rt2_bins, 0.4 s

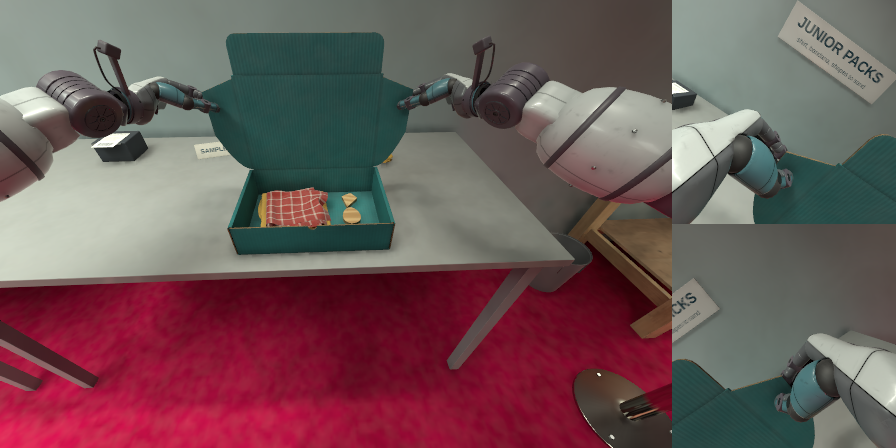R 928 -246 275, 47 78 -41, 86 -51 2, 4, tips 22 45 153, 30 68 154, 6 72 155. L 947 241 276, 41 -82 -41, -90 -43 -3, 6, tips 21 -46 152, 30 -71 154, 5 -73 155. Base. Head -5 42. Camera 247 -7 491, 74 -7 -67, -9 -100 0

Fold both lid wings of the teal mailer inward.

0 128 128 128 128 128 128 242 127 126 129 128 130 129 128 128 128 128 128 128 128 128 128 255 129 118 125 128 135 126 129 132 126 128 128 128 128 128
